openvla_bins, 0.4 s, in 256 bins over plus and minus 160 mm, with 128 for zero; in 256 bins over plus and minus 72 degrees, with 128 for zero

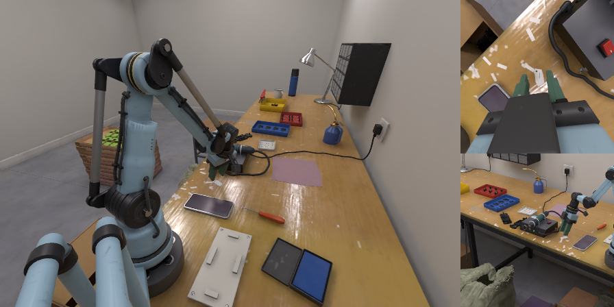R -52 80 775, -23 69 68, 74 -33 58, 38. Camera 493, 0 -87 -49

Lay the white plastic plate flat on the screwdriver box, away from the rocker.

128 143 139 128 127 128 95
